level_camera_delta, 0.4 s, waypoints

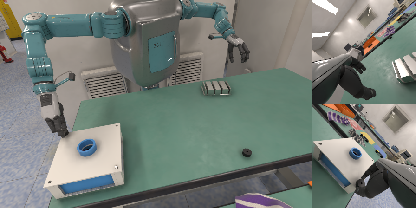R -357 396 441, 0 100 -1, 29 -1 -96, 16, tips 15 25 125, 15 68 126, 7 45 66. L 405 372 884, 14 94 -31, -37 34 87, 61, tips 15 -9 125, 21 -85 125, 4 -85 125. Base. Camera 503, -5 57 82, 100 8 0

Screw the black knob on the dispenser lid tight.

R500500500500500500492t482507500i518494500m500500503 L500500500500500500501t500500500i500500500m500500500 B500500500
